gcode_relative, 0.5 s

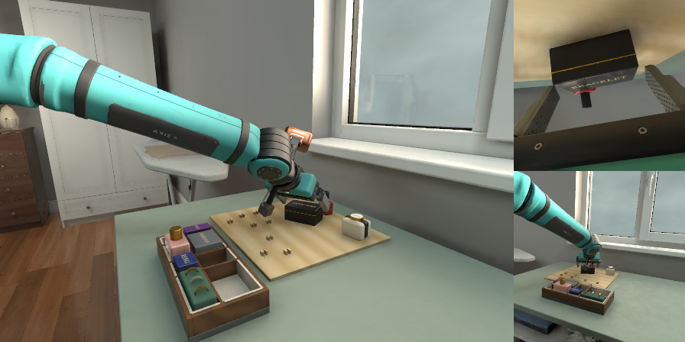R 968 174 55, 55 49 -67, -66 75 0, 106. Camera 685 -452 297, 24 94 -23, 97 -26 -3

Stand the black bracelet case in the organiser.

G91 G1 X0.0 Y0.5 Z-0.7 A0.0 B0.0 C0.0 S75.0
